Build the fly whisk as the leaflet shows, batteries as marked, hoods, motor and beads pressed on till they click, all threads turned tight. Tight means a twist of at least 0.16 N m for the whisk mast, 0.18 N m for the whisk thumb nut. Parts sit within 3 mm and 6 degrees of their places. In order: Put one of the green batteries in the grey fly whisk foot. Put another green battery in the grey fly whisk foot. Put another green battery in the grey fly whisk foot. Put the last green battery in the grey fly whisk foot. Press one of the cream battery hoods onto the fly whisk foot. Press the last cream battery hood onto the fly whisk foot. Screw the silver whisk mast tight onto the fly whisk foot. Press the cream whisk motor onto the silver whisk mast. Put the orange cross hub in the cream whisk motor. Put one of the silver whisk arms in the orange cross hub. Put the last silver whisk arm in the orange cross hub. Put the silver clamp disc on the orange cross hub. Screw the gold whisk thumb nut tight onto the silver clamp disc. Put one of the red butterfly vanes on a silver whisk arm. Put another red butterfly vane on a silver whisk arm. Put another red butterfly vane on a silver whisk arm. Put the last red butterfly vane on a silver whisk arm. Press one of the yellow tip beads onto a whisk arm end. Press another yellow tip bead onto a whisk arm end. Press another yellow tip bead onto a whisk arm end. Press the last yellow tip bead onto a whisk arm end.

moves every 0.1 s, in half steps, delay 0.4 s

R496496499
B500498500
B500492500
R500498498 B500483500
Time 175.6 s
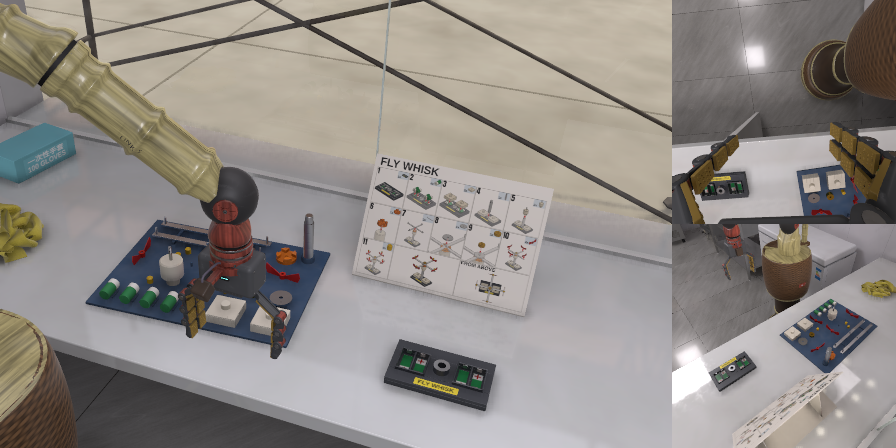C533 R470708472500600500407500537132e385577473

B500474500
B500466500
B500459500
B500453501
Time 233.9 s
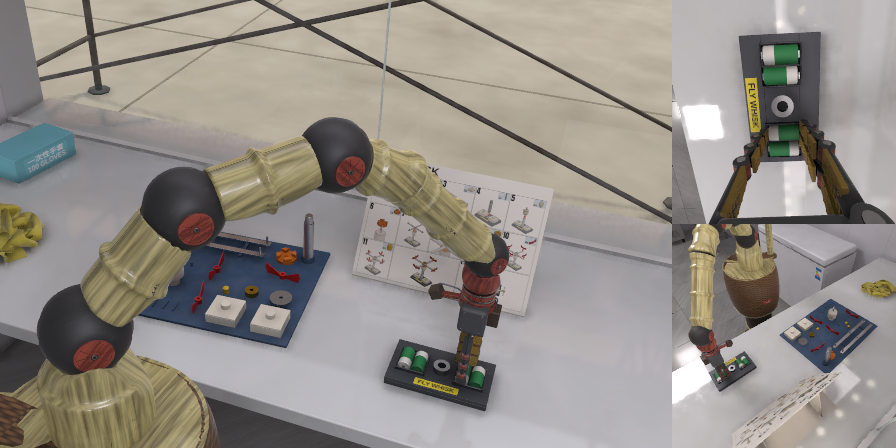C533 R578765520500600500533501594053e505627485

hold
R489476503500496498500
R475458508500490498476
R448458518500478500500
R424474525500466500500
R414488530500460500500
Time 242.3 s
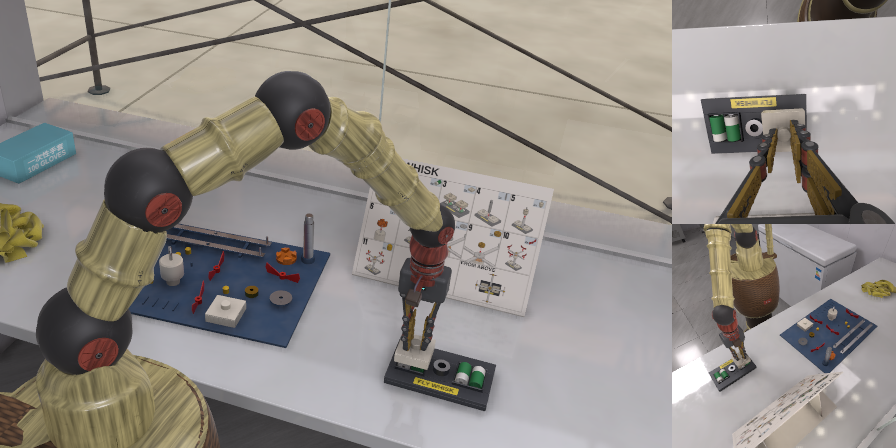C533 R554755529500600500406500534020e490611488

R496496499
R494494499
hold
hold
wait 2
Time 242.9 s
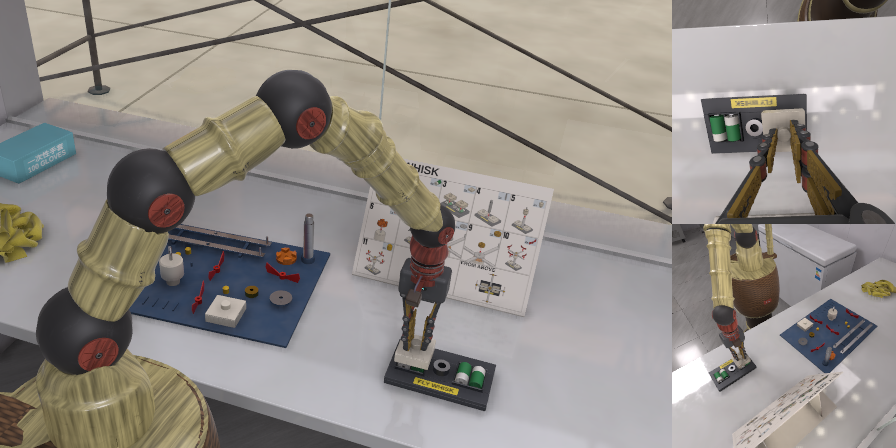C533 R554755529500600500406500534020e490611489

R498504501
R498514501500502502500
R498518501
R498516500500500500500
R498512500
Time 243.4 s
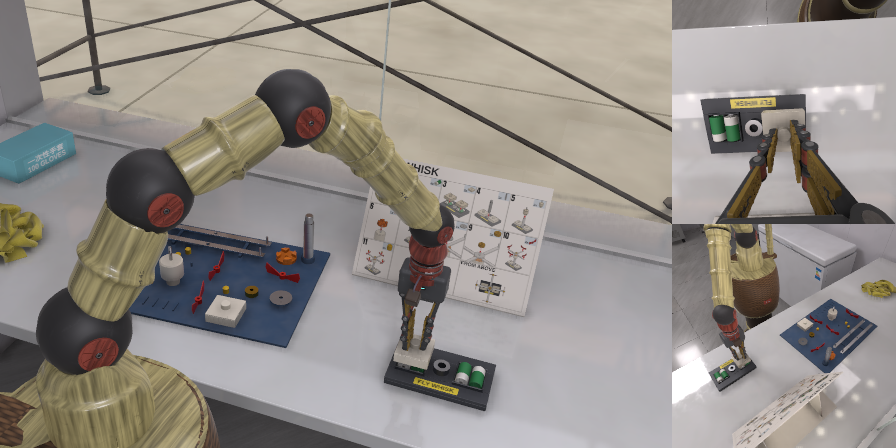C533 R554755529500600500406500534020e490611488

R497508497
hold
hold
hold
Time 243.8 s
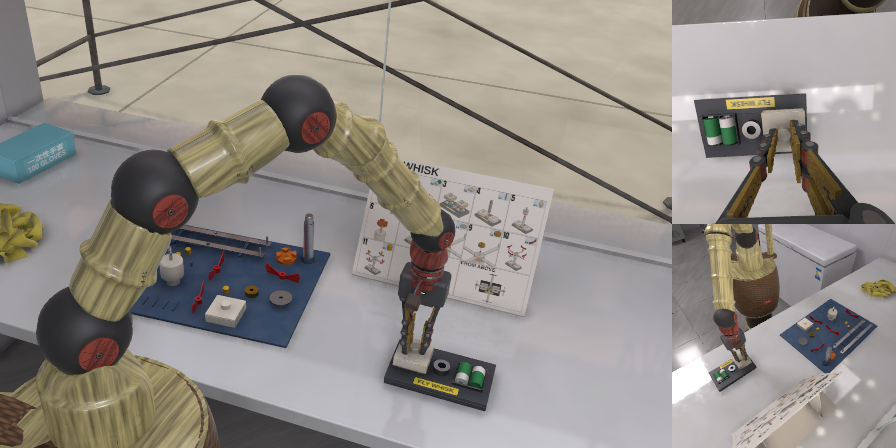C533 R554759529499600499406499534020e491614490

R498504500
R498510500
R498514500
R496516499
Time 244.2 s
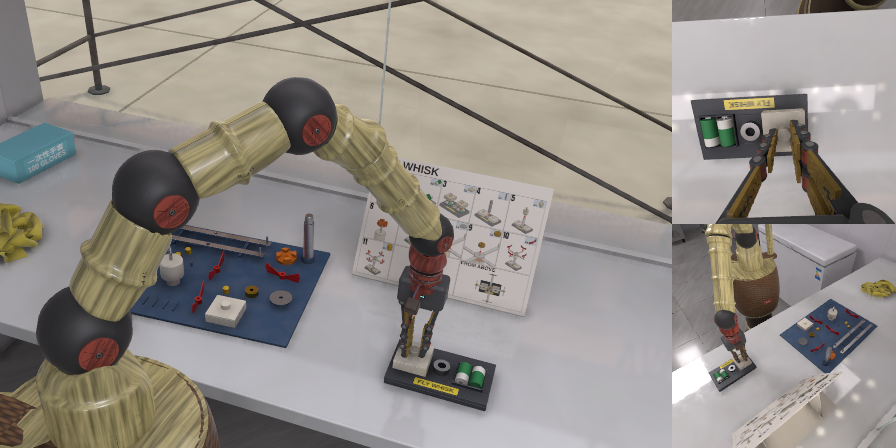C533 R554761529499600499406500534020e492614490

hold
hold
hold
R496510499
